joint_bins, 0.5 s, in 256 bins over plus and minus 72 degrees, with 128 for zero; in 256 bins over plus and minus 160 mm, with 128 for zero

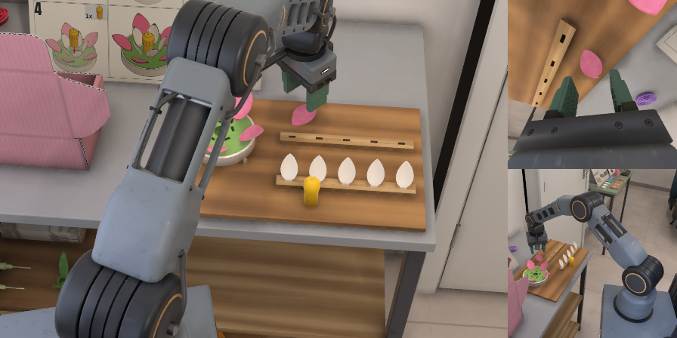R joints 33 52 73 -2 53 29, 537 -316 75, 2 -5 -100, 88 48 -1, 48. Torso joints 496. Camera -421 -69 1069, 63 -10 -77, -17 -99 0

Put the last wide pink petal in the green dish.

129 131 129 130 124 115 131 128
